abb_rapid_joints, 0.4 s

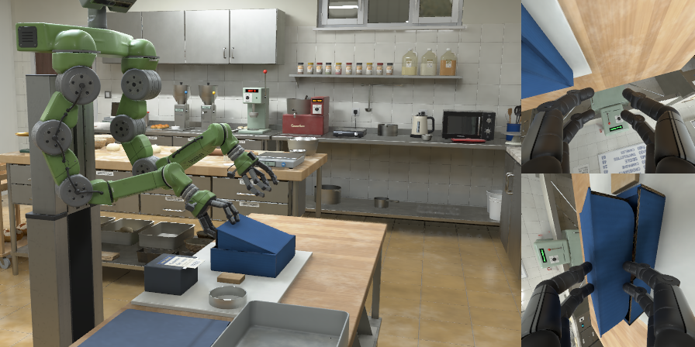R joints -45 -28 36 93 -19 -76 -106, 483 -2 123, 80 -2 -60, -60 1 -80, 42, tips 19 -30 147, 18 29 146, -18 30 147, -18 -30 147. L joints 0 -20 36 108 24 -96 -76, 551 219 215, 69 8 -72, 14 96 24, 40, tips 18 28 147, 18 -28 146, -18 -28 146, -18 28 146. Torso joints 840. Base. Camera 1080 -1699 591, -27 95 -16, 96 28 1
T_ROB_R: MoveAbsJ [-45.1,-28.4,35.7,92.7,-19.3,-75.5,-106.2], vmax, fine, tool0;
T_ROB_R: g_MoveTo 42.5;
T_ROB_R: Set_thumb [18.5,-29.6,146.8];
T_ROB_R: Set_index [18.4,28.9,146.3];
T_ROB_R: Set_middle [-18.4,30.0,147.0];
T_ROB_R: Set_ring [-18.4,-29.8,146.8];
T_ROB_L: MoveAbsJ [0.2,-20.0,35.6,108.2,24.4,-95.7,-76.1], vmax, fine, tool0;
T_ROB_L: g_MoveTo 39.5;
T_ROB_L: Set_thumb [18.4,27.7,146.7];
T_ROB_L: Set_index [18.4,-27.8,146.2];
T_ROB_L: Set_middle [-18.4,-27.7,146.5];
T_ROB_L: Set_ring [-18.4,27.7,146.4];
Set_torso [840.1];
Set_base [0.0,0.0,0.0];

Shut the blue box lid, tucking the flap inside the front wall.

T_ROB_R: MoveAbsJ [-43.2,-27.7,37.9,91.5,-8.2,-82.6,-109.1], vmax, fine, tool0;
T_ROB_R: g_MoveTo 40.0;
T_ROB_R: Set_thumb [18.5,-28.6,146.7];
T_ROB_R: Set_index [18.4,27.6,145.9];
T_ROB_R: Set_middle [-18.4,28.0,147.0];
T_ROB_R: Set_ring [-18.4,-28.1,146.7];
T_ROB_L: MoveAbsJ [1.6,-14.2,39.1,101.2,28.2,-104.1,-75.2], vmax, fine, tool0;
T_ROB_L: g_MoveTo 39.3;
T_ROB_L: Set_thumb [18.4,27.6,146.7];
T_ROB_L: Set_index [18.4,-28.3,146.2];
T_ROB_L: Set_middle [-18.4,-27.6,146.4];
T_ROB_L: Set_ring [-18.4,27.4,146.2];
Set_base [-0.1,-0.2,0.0];
